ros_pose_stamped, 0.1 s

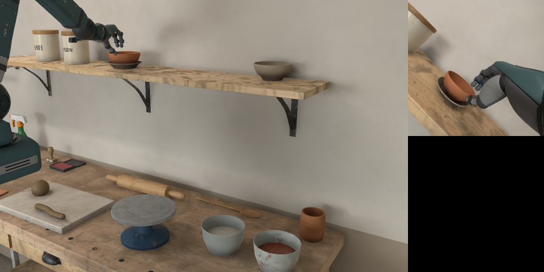R 693 170 1497, 64 15 -76, 73 18 66, 24, tips 15 27 124, 21 66 125, 4 66 125. Camera -507 -1027 1637, 80 53 -28, 55 -83 0
pose: {position: {x: 0.6932, y: 0.1703, z: 1.4973}, orientation: {x: 0.578, y: 0.738, z: 0.274, w: 0.218}}
gripper: {position: 0.0242}
thumb: {thumb_x: 0.0150, thumb_y: 0.0272, thumb_z: 0.1244}
index: {index_x: 0.0213, index_y: 0.0664, index_z: 0.1249}
middle: {middle_x: 0.0041, middle_y: 0.0665, middle_z: 0.1252}

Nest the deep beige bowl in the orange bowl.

pose: {position: {x: 0.6974, y: 0.1186, z: 1.4987}, orientation: {x: 0.606, y: 0.715, z: 0.266, w: 0.227}}
thumb: {thumb_x: 0.0150, thumb_y: 0.0269, thumb_z: 0.1244}
middle: {middle_x: 0.0042, middle_y: 0.0663, middle_z: 0.1246}
